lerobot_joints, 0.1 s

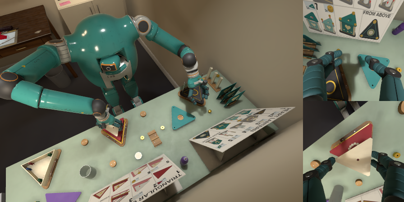R joints 118 59 -117 114 103 -56 8, 416 -170 94, -3 -1 -100, 50 86 -2, 85, tips 0 -53 145, 12 49 147, -12 48 147. L joints 38 50 -4 117 39 -97 126, 537 336 154, 58 5 -81, 9 -100 1, 56, tips 0 37 146, 12 -36 147, -12 -36 147. Torso joints 466. Base. Camera 831 -95 886, -49 22 -85, 48 88 -5
{"right_j1.pos": 118.4, "right_j2.pos": 59.1, "right_j3.pos": -117.1, "right_j4.pos": 113.7, "right_j5.pos": 103.2, "right_j6.pos": -55.8, "right_j7.pos": 8.1, "right_grip.pos": 67, "right_thumb_x.pos": 0.0, "right_thumb_y.pos": -53.4, "right_thumb_z.pos": 145.3, "right_index_x.pos": 11.5, "right_index_y.pos": 48.5, "right_index_z.pos": 146.6, "right_middle_x.pos": -11.5, "right_middle_y.pos": 48.1, "right_middle_z.pos": 146.6, "left_j1.pos": 37.7, "left_j2.pos": 49.6, "left_j3.pos": -4.1, "left_j4.pos": 116.5, "left_j5.pos": 39.3, "left_j6.pos": -96.6, "left_j7.pos": 125.9, "left_grip.pos": 44, "left_thumb_x.pos": 0.0, "left_thumb_y.pos": 37.0, "left_thumb_z.pos": 145.6, "left_index_x.pos": 11.5, "left_index_y.pos": -35.5, "left_index_z.pos": 147.2, "left_middle_x.pos": -11.5, "left_middle_y.pos": -36.0, "left_middle_z.pos": 147.0, "t1.pos": 466.0, "forward.pos": 0.0, "left.pos": 0.0, "turn_left.pos": 0.0}

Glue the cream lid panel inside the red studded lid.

{"right_j1.pos": 118.1, "right_j2.pos": 58.3, "right_j3.pos": -118.2, "right_j4.pos": 115.4, "right_j5.pos": 101.0, "right_j6.pos": -53.9, "right_j7.pos": 10.8, "right_grip.pos": 56, "right_thumb_x.pos": 0.0, "right_thumb_y.pos": -49.5, "right_thumb_z.pos": 146.3, "right_index_x.pos": 11.5, "right_index_y.pos": 45.8, "right_index_z.pos": 146.7, "right_middle_x.pos": -11.5, "right_middle_y.pos": 44.4, "right_middle_z.pos": 146.7, "left_j1.pos": 37.8, "left_j2.pos": 49.7, "left_j3.pos": -4.0, "left_j4.pos": 116.6, "left_j5.pos": 39.4, "left_j6.pos": -96.8, "left_j7.pos": 125.9, "left_grip.pos": 45, "left_thumb_x.pos": 0.0, "left_thumb_y.pos": 36.9, "left_thumb_z.pos": 145.8, "left_index_x.pos": 11.5, "left_index_y.pos": -35.8, "left_index_z.pos": 147.2, "left_middle_x.pos": -11.5, "left_middle_y.pos": -36.4, "left_middle_z.pos": 147.1, "t1.pos": 465.4, "forward.pos": 0.2, "left.pos": 0.1, "turn_left.pos": 0.0}
